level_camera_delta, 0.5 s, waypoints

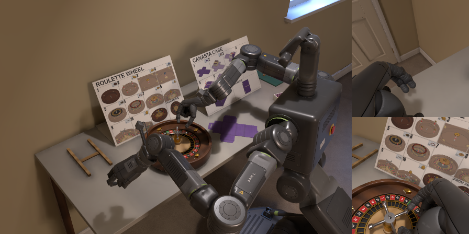R 37 909 1168, -30 90 -33, -73 0 68, 19, tips 15 23 124, 15 71 126, 6 43 74, -10 40 66, -22 39 59. L -181 898 840, -21 92 34, 85 0 53, 44, tips 15 -17 124, 24 -76 125, 6 -76 125, -10 -40 66, -21 -38 59. Base. Camera 1824, 0 60 80, 100 -1 0

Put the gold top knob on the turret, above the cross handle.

R500500500500501500575t499465499i508535499m498551552r500500500l500500499 L501499500500500500499t500500500i500499500m500500500r500500499l501500500 B500500500
